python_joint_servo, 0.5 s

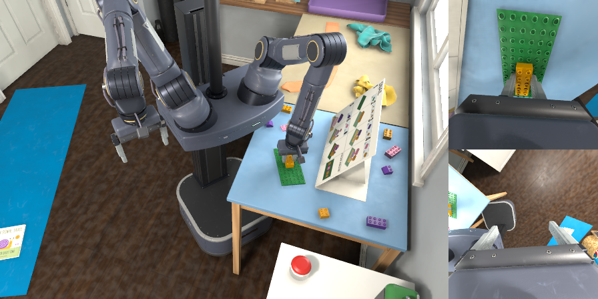R joints 9 -9 -11 102 -21 81 -17, 300 -401 1182, 0 0 -100, 0 -100 0, 110. L joints -18 62 -14 123 -47 14 33, 300 146 789, -16 8 -98, -44 -90 0, 31. Torso joints 588. Base. Camera 956 -507 1886, -58 31 -75, 50 86 -3
right.servo_j([0.153, -0.165, -0.191, 1.780, -0.365, 1.412, -0.305])
right.gripper.move(0.110)
left.servo_j([-0.308, 1.085, -0.236, 2.143, -0.829, 0.241, 0.581])
left.gripper.move(0.031)
torso.move(0.588)
base.move(0.000, 0.000, 0.000)

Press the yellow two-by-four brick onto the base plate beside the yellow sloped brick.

right.servo_j([0.152, -0.164, -0.190, 1.776, -0.365, 1.416, -0.304])
left.servo_j([-0.312, 1.111, -0.247, 2.132, -0.831, 0.223, 0.586])
left.gripper.move(0.000)
torso.move(0.587)
